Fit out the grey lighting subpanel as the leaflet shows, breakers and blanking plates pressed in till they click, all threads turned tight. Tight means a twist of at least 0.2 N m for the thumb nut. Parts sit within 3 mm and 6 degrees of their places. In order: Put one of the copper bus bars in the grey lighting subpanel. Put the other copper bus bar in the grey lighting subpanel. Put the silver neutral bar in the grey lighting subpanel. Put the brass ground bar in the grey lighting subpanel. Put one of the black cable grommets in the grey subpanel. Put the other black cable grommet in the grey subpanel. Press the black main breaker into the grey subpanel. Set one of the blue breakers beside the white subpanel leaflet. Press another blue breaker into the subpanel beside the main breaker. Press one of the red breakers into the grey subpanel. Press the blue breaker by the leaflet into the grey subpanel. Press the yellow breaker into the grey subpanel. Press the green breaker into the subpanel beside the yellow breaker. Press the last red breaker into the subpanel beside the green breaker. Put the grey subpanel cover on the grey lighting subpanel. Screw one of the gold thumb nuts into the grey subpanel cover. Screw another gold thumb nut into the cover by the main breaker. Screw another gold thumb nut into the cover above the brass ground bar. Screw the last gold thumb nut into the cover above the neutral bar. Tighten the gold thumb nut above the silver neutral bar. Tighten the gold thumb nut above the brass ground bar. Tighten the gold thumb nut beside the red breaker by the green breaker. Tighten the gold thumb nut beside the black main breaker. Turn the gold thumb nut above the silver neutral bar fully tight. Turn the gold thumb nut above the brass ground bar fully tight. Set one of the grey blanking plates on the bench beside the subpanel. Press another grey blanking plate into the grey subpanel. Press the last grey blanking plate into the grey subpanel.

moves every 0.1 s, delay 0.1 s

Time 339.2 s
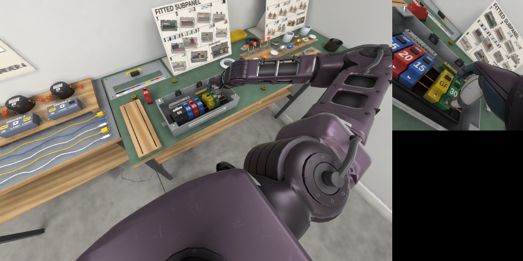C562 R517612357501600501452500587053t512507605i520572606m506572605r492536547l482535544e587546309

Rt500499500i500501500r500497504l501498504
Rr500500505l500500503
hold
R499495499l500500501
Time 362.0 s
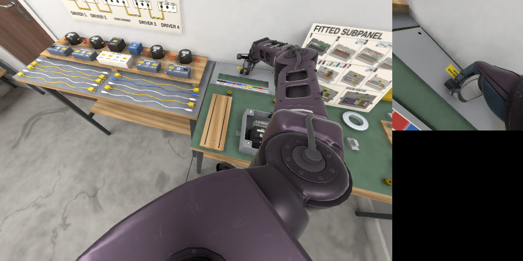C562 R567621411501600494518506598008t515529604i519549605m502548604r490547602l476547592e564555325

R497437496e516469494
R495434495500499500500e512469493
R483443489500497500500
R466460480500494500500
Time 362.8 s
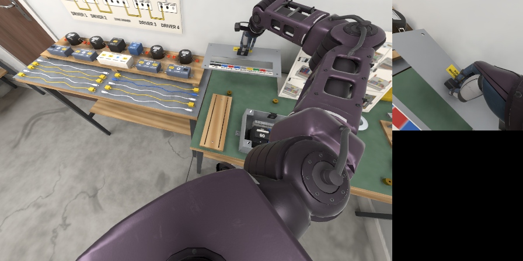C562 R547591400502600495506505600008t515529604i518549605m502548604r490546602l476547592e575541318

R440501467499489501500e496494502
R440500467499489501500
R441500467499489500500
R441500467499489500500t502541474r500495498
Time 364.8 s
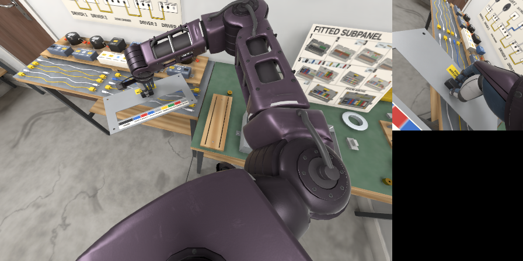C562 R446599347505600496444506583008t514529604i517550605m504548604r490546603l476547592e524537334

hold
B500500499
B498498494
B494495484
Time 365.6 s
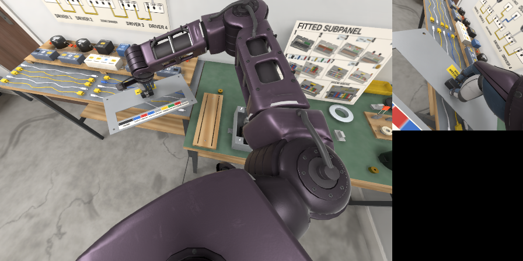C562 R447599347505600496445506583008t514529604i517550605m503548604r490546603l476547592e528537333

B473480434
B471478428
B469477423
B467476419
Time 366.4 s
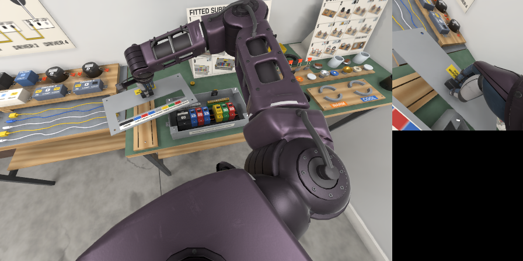C562 R446599347505600496444506583008t513529604i518550605m503548604r490546603l476547592e528537332

R498498499 B472480432
B475482439
B479484447
B483486457
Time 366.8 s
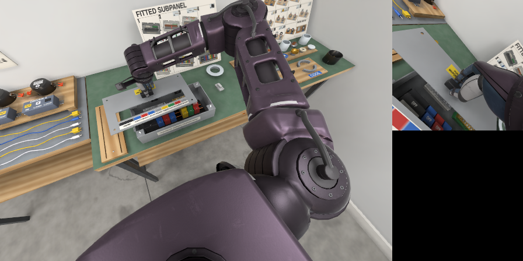C562 R446599347505600496444506583008t513529604i518549605m503548604r490546603l476547592e526537333

B487489467
B492493479
B496497490
hold
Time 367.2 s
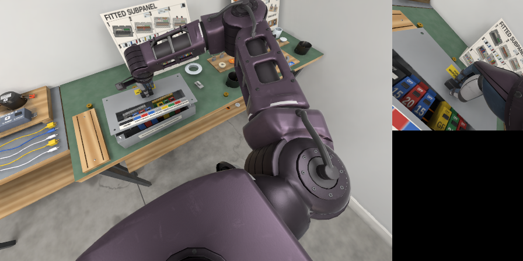C562 R446599347504600496444506583008t513529604i518549605m503548604r490546603l476547592e523537334

Rt499540474
hold
hold
hold
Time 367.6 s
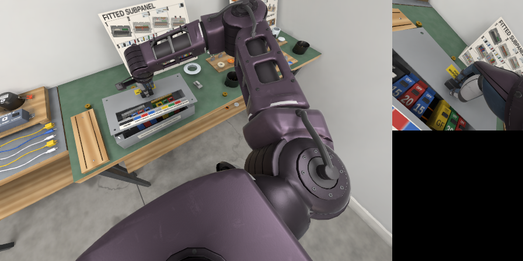C562 R446599347505600496444506583008t513529604i518549605m503548604r490547603l476547592e524537334

hold
hold
R492505495500498500500
R487512493500497500500
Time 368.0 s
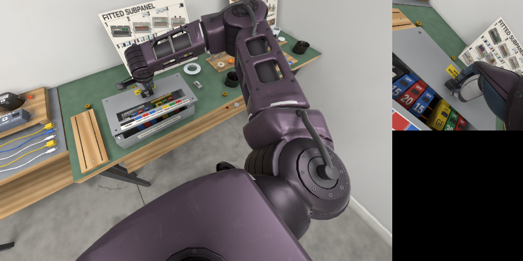C562 R446599347505600496444506583008t512529604i518549605m503548604r490547603l476547592e523538334

R488510494
R495503497500499500500
hold
hold
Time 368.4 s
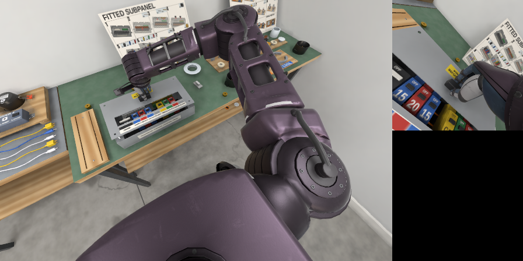C562 R443603346505600496442506581008t512529604i518549605m503548605r490547603l476547592e520540334

Rt501540475i498477488r501491496
hold
hold
R498503498498500498500
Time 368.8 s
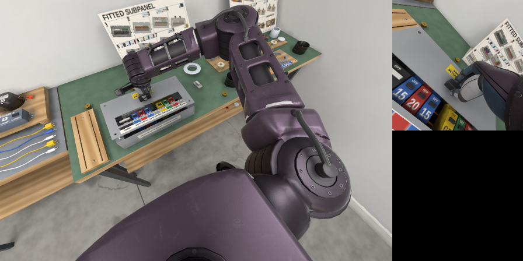C562 R443603346504600496442506581008t512528604i518549605m503548604r489547603l476547592e520540334

R498507499497499497500
R498506499
hold
hold
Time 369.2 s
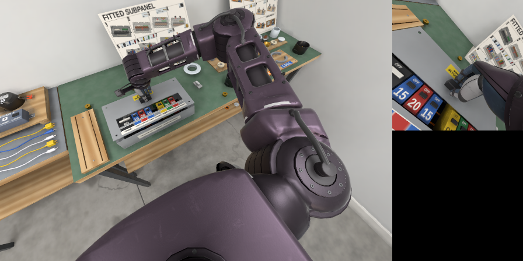C562 R442606346507600494441509580008t512528604i518549605m503548604r489547603l476547592e519541334

hold
hold
hold
hold
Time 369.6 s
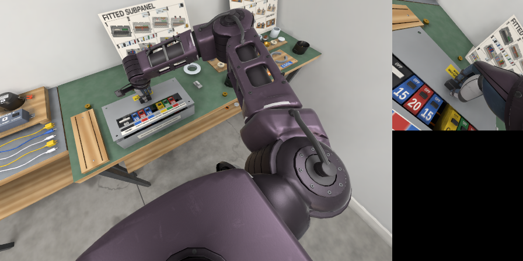C562 R442606346507600494441509580008t512528604i518549605m503548604r489547603l476547592e519541334

R500499498500500499500
R500500498
R500502499499500499500
R499502499
R499503498
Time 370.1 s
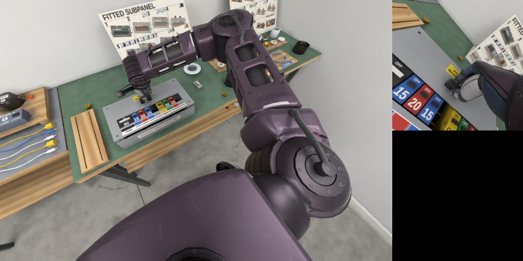C562 R442607346508599493441510580008t512528604i518549605m503548604r489547603l476547592e518542334

R500503498
hold
R500499499
hold
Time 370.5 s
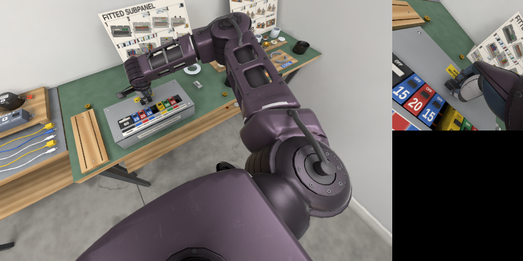C562 R442609346508599493441510580008t512528604i518549605m503548604r489547603l476547592e518543334

hold
R500502498
R500506498m502490496r501490495
R500505499
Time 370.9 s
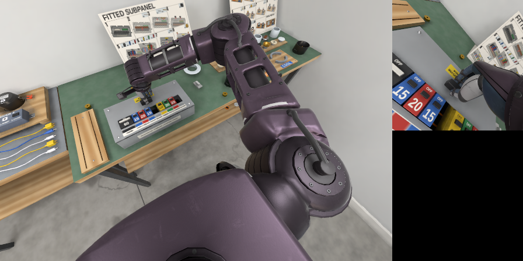C562 R442610346508599493441510580008t512528604i518549605m503548605r489547603l476547592e518544334

hold
Rm500491496
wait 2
R500500498t499523490i499488495m500495498r501495498
Rt501500500i500499500m501500500r500499500
Rt500498500i500502500m501502500r500502500l500502500
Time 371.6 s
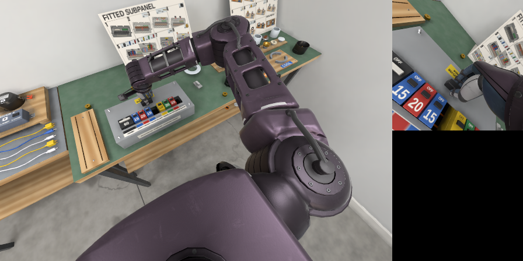C562 R442611346508599493441510580009t513527605i518549605m505549605r489547603l476547592e518544334

Rt499496500i500504500m501504500r500504500l500505500
Rt499490499i500511500m500511500r500511499l499513500
Rt499486499i500517500m499515500r501514499l499513501
R500500499t500490500i500511500m498511500r501510500l501511500
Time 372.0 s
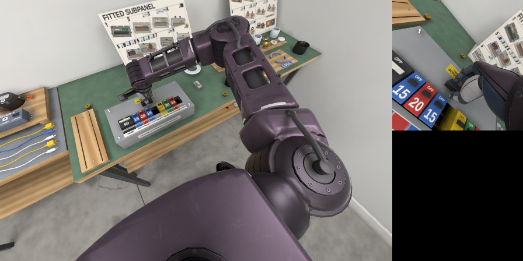C562 R442611346508599493441510580028t512518604i518559605m505558605r489556602l475557592e518544334

Rt500496500i499504500r501508500l501508500
hold
hold
hold
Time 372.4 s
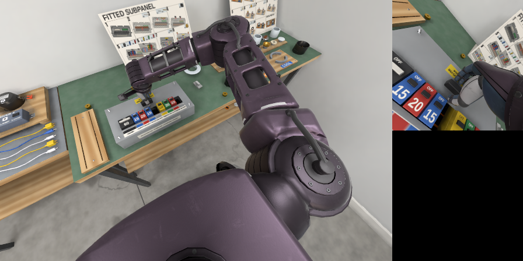C562 R442611346508599493441511580035t513517604i517563605m503564605r490564602l476565592e518544334

Rt500497501
R500494499t500496501
R500483499501500500500
R501474507501495501500e507484500
R502474523502486502500t500501500e515486501
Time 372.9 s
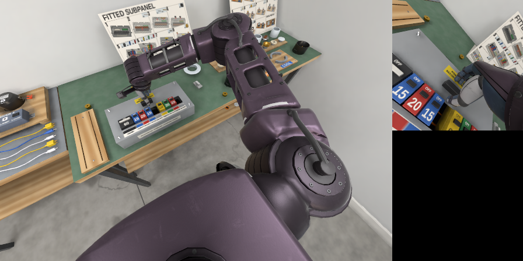C562 R442605347508599494440510579038t512513605i517563605m503564605r490564602l476565592e519541334

R505484539502477502500
R507498549502471503500
R507510551501469504500
R506513550502470505500
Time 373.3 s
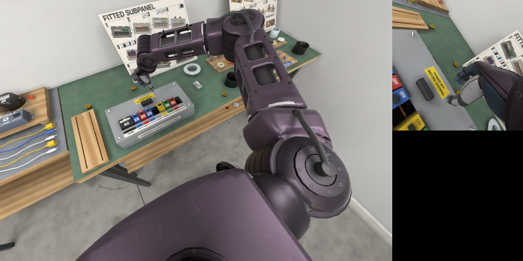C562 R445604365506600498415506552037t513515605i517563605m503564605r490564602l476565592e525544335

R506515546502473505500
R505524533502479504500
R503534519501487503500
R501533508501494501500
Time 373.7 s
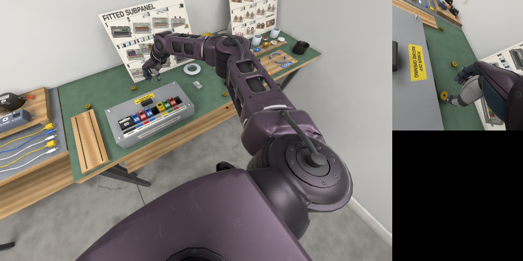C562 R447613380500600499403500526037t513515605i517563605m503564605r490564602l476565592e519558333

R501524502
R500512499
hold
hold
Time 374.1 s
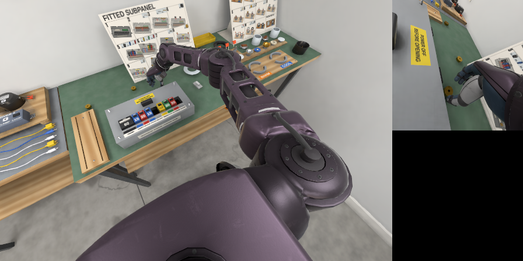C562 R447620381500600500403500524037t513515605i517563605m503564605r490564602l476565592e517562333

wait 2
R499509499
R499518499
R499521499
R500515499
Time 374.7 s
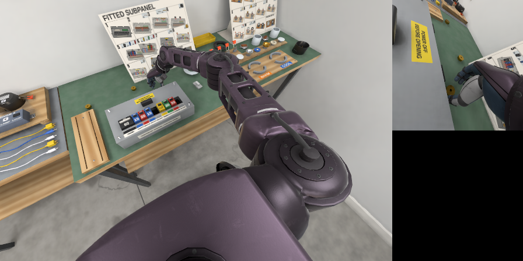C562 R447625381500600500403500524037t513515605i517563605m503564605r490564602l476565592e515565331

R500508498
hold
R500500499
hold
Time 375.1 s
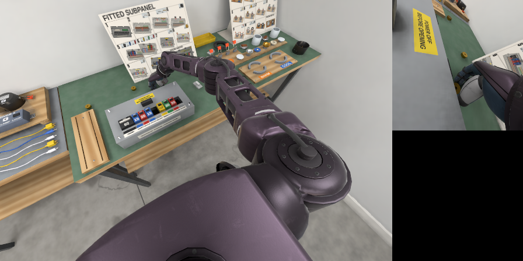C562 R447628381500600500403500524037t513515605i517563605m503564605r490564602l476565592e514567331

hold
Rt500513499i500489500m500488500r500488500l500489500
hold
Rt500512500i500488500m500488500r500488500l501489500
Rt500502499i500499499m500501499r500496500l501496500
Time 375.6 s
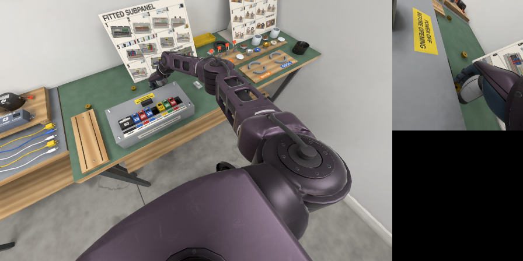C562 R447628381500600500403500524020t512523605i517555606m503554606r490553602l476555592e514567331

Rt501507498i500498499m500502499
Rt501510497i500498498
Ri500495499m500498500l500499500
Ri500493498m500496499r500499500
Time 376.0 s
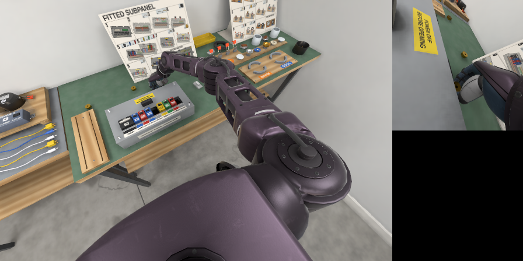C562 R447628381500600500403500524019t513525604i518557605m503557605r489552602l477553592e514567331

R500493498
R500483499i500492498
R500470499r500499500e509480507
R500457497500499500500
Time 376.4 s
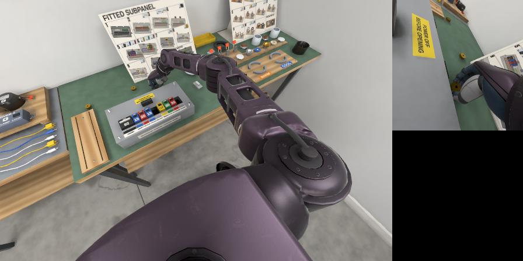C562 R447622381500600500403500524019t513525604i518556605m503555605r490551602l477552592e516563332

R508453491500496500500
R520456481500491500500
R534469472500485500500
R542482464499481500500e555489499
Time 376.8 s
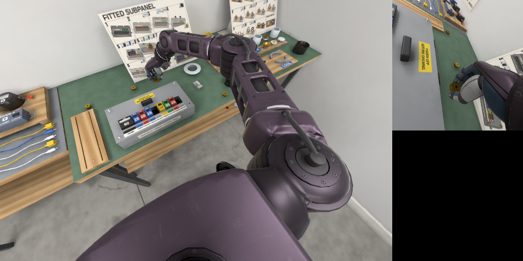C562 R454606375500600501401500513019t513524604i518556605m503555605r490550602l477552592e530553335

R546492461499479500500
R546496460499479500500
R546496460499479500500
R547496459499478500500
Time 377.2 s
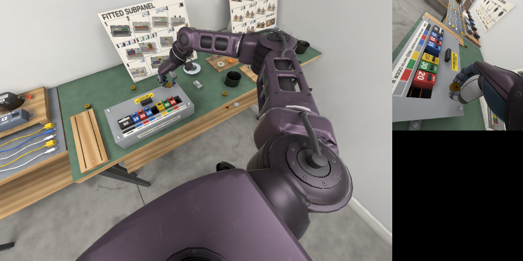C562 R472602359500600501401500485019t513524604i518556605m503555605r490550602l477552592e551552331

R545497461499479499500e542498484
R542498464499481499500e536498484
R531502473499486500500e525499488
R516510485499492500500
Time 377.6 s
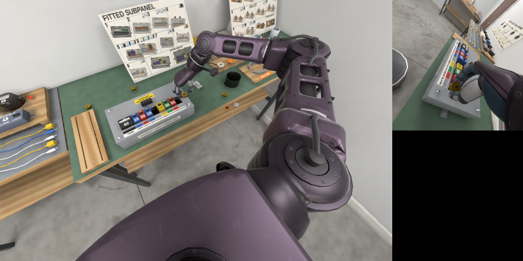C562 R488603346500600501408500461019t513524604i518556605m503555605r490550602l477552592e566552325

R505512494
R500507499
hold
hold
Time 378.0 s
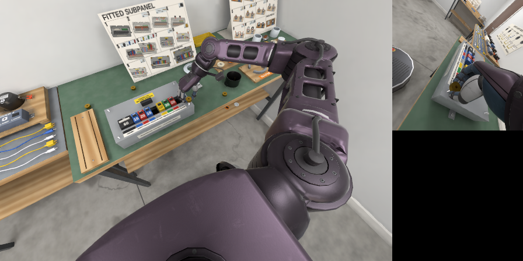C562 R490605345500600500409500459019t513524604i518556605m503555605r490550602l477552592e567552325

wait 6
R499500499
hold
hold
hold
R500503500
R500507500501500499500
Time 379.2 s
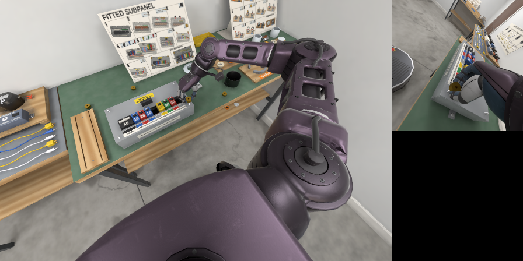C562 R490606345500600500409500459019t513524604i518556605m503555605r490550602l477552592e566553325

R500509500
R500508499
hold
hold
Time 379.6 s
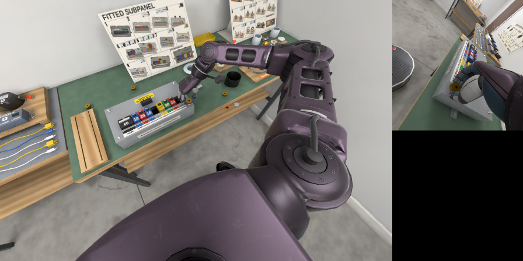C562 R490609345501600500409501459019t513524604i518556605m503555605r490550602l477552592e566554325

hold
R499502499t502511497i499493498
R499504499t503515496i499491498m501496499
Rt503515495
R500502499500503500500t502515495i499489497m501495498l500499500
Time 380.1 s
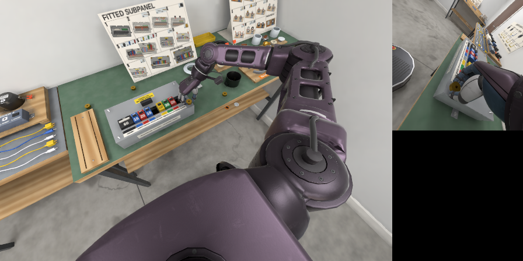C562 R490610345501600501409501459018t513525604i518556605m503555605r490550602l477552592e566554325

R500501498500520500500m500495498
R500500498500538500500
R500499497500535500500
R499499498
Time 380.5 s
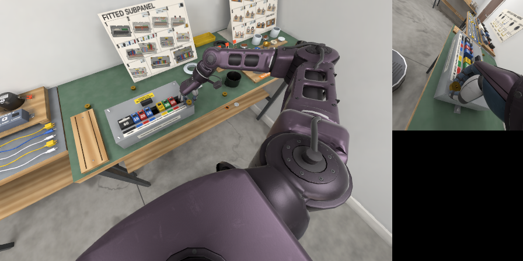C562 R490611345501600500400501490018t513525604i517556605m503555605r490550602l477552592e571553322

R499500499500504500500
hold
hold
R499500498t501509497i500494498m500497499
